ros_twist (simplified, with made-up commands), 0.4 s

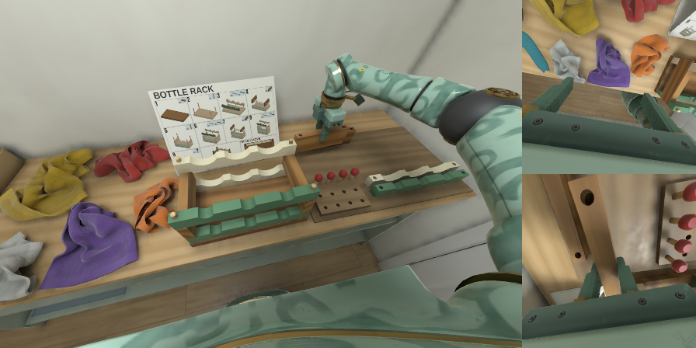R 583 -324 129, -1 0 -100, -100 -7 1, 26. L 450 457 371, 0 0 -100, 0 -100 0, 110. Base. Camera 139 -15 547, 59 -12 -80, -20 -98 0

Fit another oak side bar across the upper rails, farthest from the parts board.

right_twist: {linear: {x: 0.032, y: 0.153, z: 0.159}, angular: {x: 0.00, y: 0.00, z: 0.46}}
right_gripper: {position: 0.000}
left_twist: {linear: {x: 0.000, y: 0.000, z: 0.000}, angular: {x: 0.00, y: 0.00, z: 0.00}}
left_gripper: {position: 0.110}
cmd_vel: {linear: {x: 0.000, y: 0.000}, angular: {z: 0.000}}
